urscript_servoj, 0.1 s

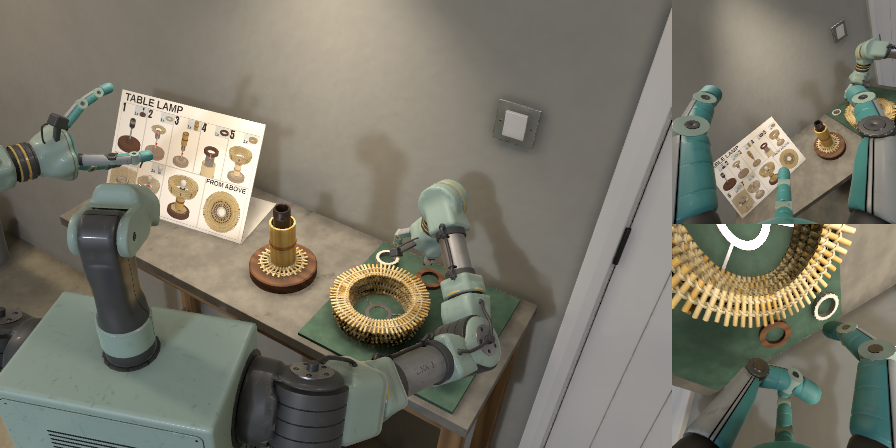R joints 60 38 -34 79 92 -117 47, 651 -337 108, 38 9 -92, 90 19 39, 78, tips 0 28 103, 49 28 147, -49 28 147. L joints 65 69 -17 142 -124 65 -66, 430 202 463, 79 -61 -7, -61 -79 0, 142, tips 0 82 147, 71 -41 147, -71 -41 147. Torso joints 335. Base. Camera -455 -330 1034, 78 13 -61, 19 -98 3
servoj([1.0483, 0.6587, -0.5876, 1.3874, 1.6086, -2.0359, 0.8257]) # right
rq_move(115) # right
set_thumb([0.000, 0.028, 0.103]) # right
set_index([0.049, 0.028, 0.147]) # right
set_middle([-0.049, 0.028, 0.147]) # right
servoj([1.1290, 1.2046, -0.2975, 2.4861, -2.1682, 1.1374, -1.1528]) # left
rq_move(0) # left
set_thumb([0.000, 0.082, 0.147]) # left
set_index([0.071, -0.041, 0.147]) # left
set_middle([-0.071, -0.041, 0.147]) # left
set_torso([0.335])
set_base([0.000, 0.000, 0.0000])

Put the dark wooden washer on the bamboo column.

servoj([1.0517, 0.6153, -0.5849, 1.1922, 1.5094, -1.9602, 0.6844]) # right
set_middle([-0.048, 0.028, 0.147]) # right
servoj([1.1283, 1.2059, -0.2957, 2.4871, -2.1670, 1.1367, -1.1523]) # left
set_base([0.000, 0.000, -0.0001])
